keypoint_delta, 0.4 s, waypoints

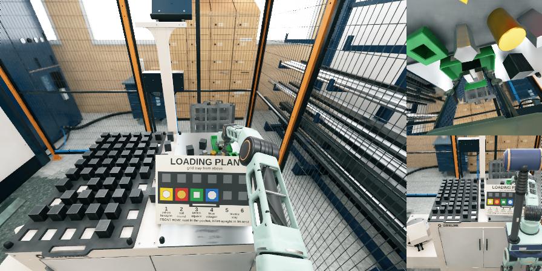R 126 644 887, -4 78 63, -100 0 -7, 44. Base. Camera 708, 0 54 84, 100 0 0

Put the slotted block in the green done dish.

R499521499491500500510500501 B500500500
